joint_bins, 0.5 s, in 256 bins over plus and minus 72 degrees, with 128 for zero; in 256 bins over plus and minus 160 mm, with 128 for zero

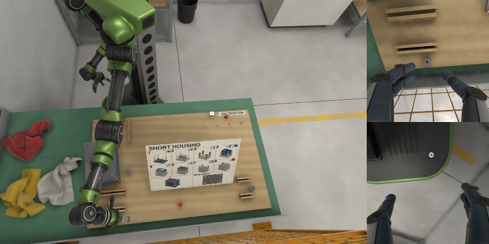R joints 1 -28 83 0 -95 -1, 129 -221 428, 0 0 -100, 100 0 0, 126, tips 0 -75 146, 12 74 147, -12 74 147. L joints 44 66 40 -41 -103 -99, 535 754 939, 0 0 -100, -72 70 0, 50, tips 0 35 145, 12 -33 146, -12 -33 147. Torso joints 483. Base. Camera 389 927 2075, -31 -27 -91, -76 65 7

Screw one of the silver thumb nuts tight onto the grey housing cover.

128 128 128 128 128 128 255 128 128 128 128 128 128 128 128 128 128 127 125 129 132 131 102 128 128 128 128 128 128 128 128 128 128 128 128 128
